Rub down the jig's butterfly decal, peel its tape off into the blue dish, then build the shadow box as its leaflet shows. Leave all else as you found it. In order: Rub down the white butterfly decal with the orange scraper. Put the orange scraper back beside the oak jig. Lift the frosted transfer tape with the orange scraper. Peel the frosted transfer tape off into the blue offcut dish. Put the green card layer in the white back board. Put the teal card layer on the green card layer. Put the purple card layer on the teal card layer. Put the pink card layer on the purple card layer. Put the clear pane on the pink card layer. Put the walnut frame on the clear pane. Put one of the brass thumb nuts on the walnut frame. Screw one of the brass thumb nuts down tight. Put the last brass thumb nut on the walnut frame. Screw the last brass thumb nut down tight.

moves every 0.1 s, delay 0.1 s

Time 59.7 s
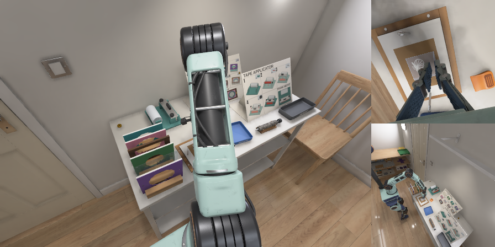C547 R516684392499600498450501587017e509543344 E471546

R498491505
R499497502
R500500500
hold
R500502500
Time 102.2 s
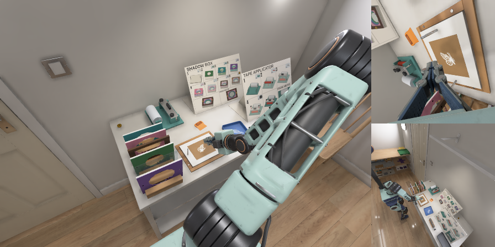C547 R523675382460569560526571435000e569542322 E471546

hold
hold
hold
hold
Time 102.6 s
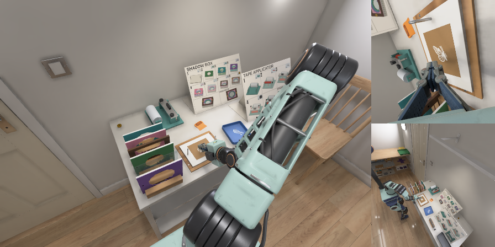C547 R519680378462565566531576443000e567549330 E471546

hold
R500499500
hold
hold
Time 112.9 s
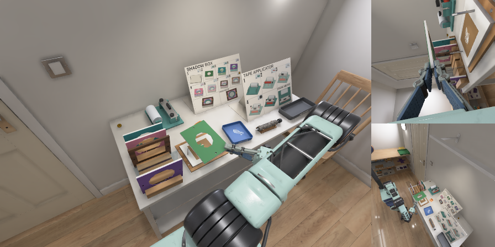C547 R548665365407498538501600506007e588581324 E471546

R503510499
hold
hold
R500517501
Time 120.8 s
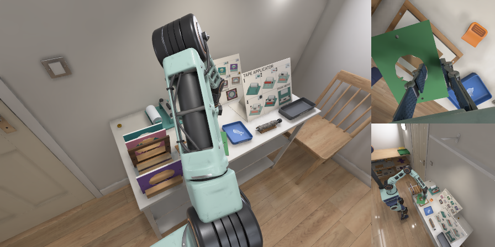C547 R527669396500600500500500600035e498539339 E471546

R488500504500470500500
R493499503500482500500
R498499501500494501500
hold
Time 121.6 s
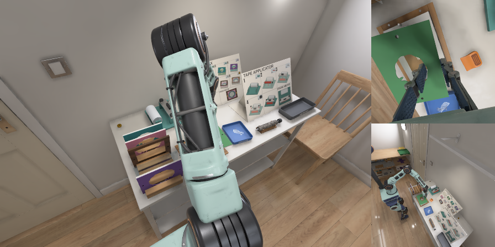C547 R521669398500600500458500591035e497539339 E471546

R483505500500494500500
R489505500500496500500
R496505500
R500505500
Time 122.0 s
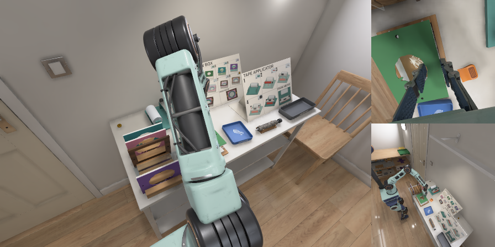C547 R514671397501600500451500587035e493540338 E471546

R501505500
hold
hold
hold
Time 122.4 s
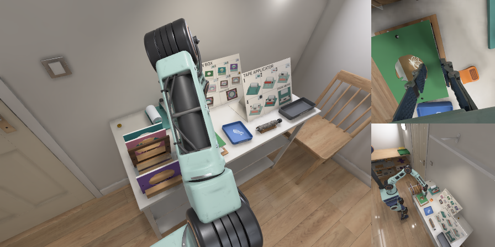C547 R514673397501600500450500587035e494541339 E471546

R500508500
R500516500
R500519500
R500517500
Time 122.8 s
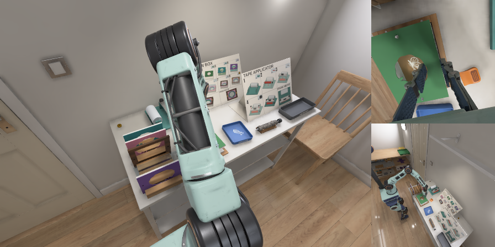C547 R514677398501600500450500587035e494543341 E471546

R500517500
R500517500
R500512500
R500506500500500500513
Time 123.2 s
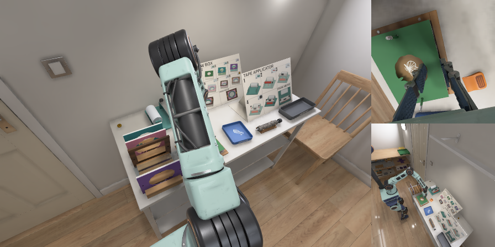C547 R514684397501600500450501587035e494548344 E471546

R500502500
hold
hold
hold
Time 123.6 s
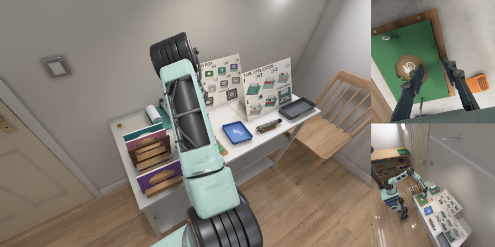C547 R514686397501600500450501587048e494549345 E471546

hold
R499483500
R499465500500500501496
R496455501499500504500
R491454503496501508491
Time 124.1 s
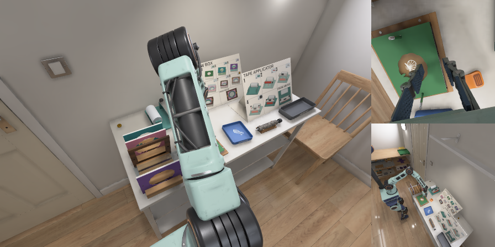C547 R513679398500600500450500587047e494544342 E471546

R480460506491502515500
R471468508487502522493
R467476509485502526500
R466481509485502528496
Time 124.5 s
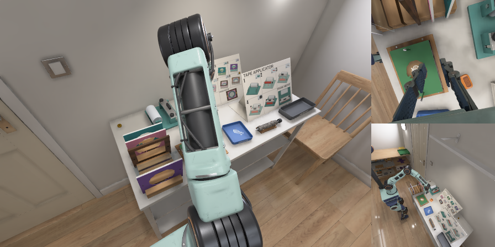C547 R505661400479597489452500588032e502540341 E471546

R466485509486502528500
R466487510486502528500
R463492508486502527500
R463498505487501525500
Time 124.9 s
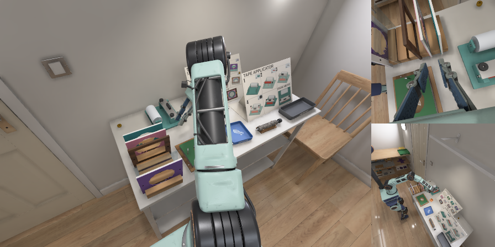C547 R490654404444577471455501589028e514554351 E471546

R477500502493501516500
R492500501498501507500
hold
hold
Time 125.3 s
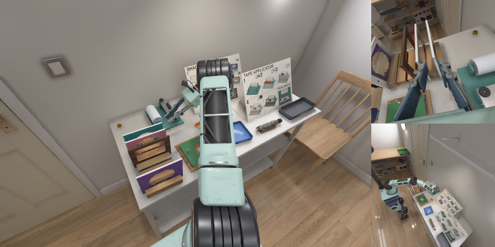C547 R480653405427558463455501589028e520567357 E471546

hold
hold
R489507495
R478514491
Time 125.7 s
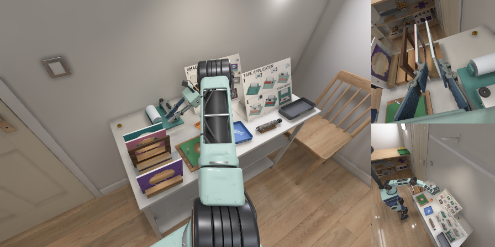C547 R480653405427558464456500590028e520567357 E471546

R474515490
R476514491
R486509494
hold
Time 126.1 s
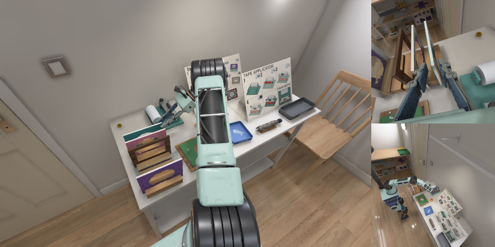C547 R470659401427558463455500590028e515567357 E471546

hold
R500500501500500500472
hold
R500500500
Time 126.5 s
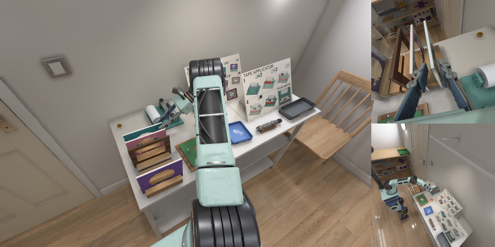C547 R469660401427558463455500590028e514567357 E471546

hold
hold
hold
hold
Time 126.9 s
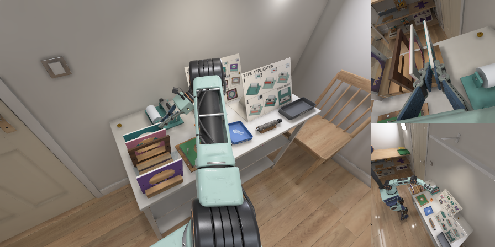C547 R469660401427558463455500590007e514567357 E471546

hold
R500486500
R500471500500500501500
R502458501498503503500
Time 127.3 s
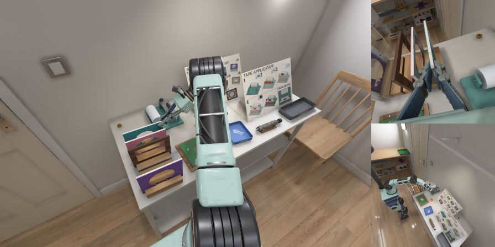C547 R469656401427558464456500590007e514565356 E471546

R504451502496506506500
R507446502493510510500
R511444501490514513500
R519448498485518515500
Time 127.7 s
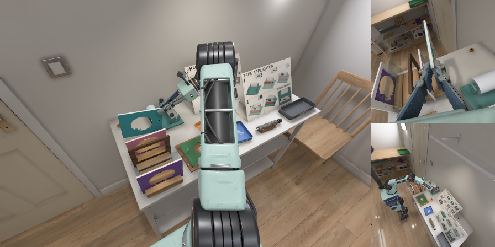C547 R471633401417547469467503594007e519554351 E471546

R528456493480519515500
R539474484474518513500
R546494477471516509500
R547510475471513507500
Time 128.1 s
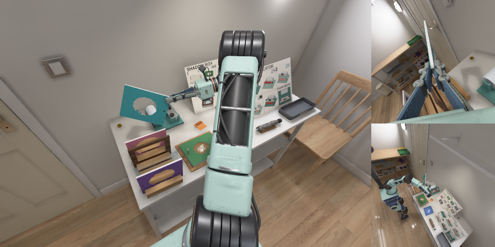C547 R485618397404522484492530595007e531546345 E471546

R548518474472511506500e537511497
R546522475474509505500e546515493
R546524475475509505500e550518489
R544526476476510506500e547520488
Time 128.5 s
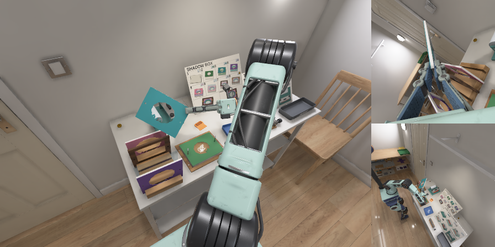C547 R506626386401509496503567574007e547549343 E471546

R543528476476512507500e547523486
R542531477477513507500e542526486
R541534478478513507500e541529483
R540537480479513508500e540533481
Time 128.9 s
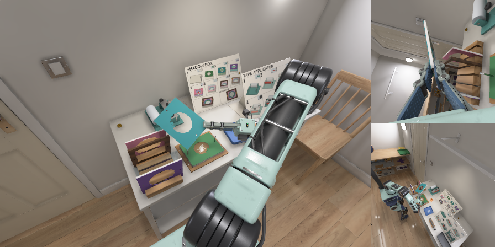C547 R525639376401500513506589545007e567560337 E471546

R538537483481513508500e532534484
R536542485481512506500e529537484
R532544487482511505500e528536480
R529548488484510503500e523537482
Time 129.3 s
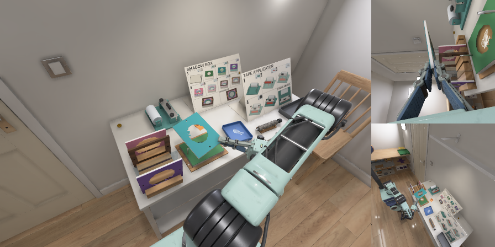C547 R542657368405495532501599516007e583575329 E471546

R523547491486508502500e514536489
R512529495
R504510498497502500500
hold
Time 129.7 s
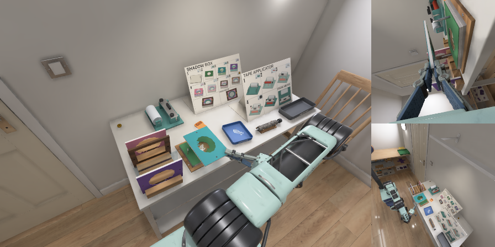C547 R550672365409498541498600500007e590590323 E471546

R499499500500500499500
R500500501
R500502500
R501514499
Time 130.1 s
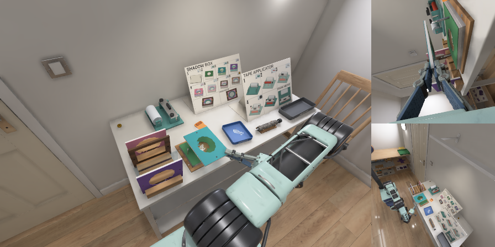C547 R550672365409499542499600500007e590589324 E471546

R501527499
R501533499
R501532499
R501524499499500499500
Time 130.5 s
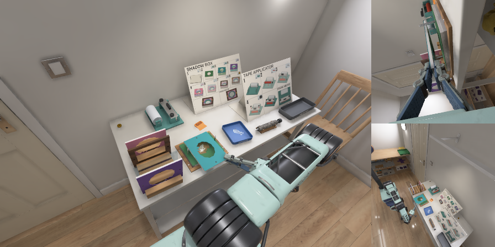C547 R550684365409498541498600500007e590600323 E471546

R500516500499500499510
R500507500500500499508
R500502500500500500500
hold
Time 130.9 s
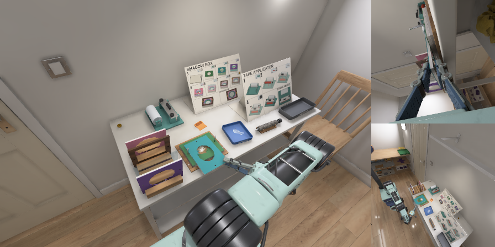C547 R550690365409499541499600500015e590607323 E471546

hold
hold
R514500493
R528496488500499498508
R527479490498496490500
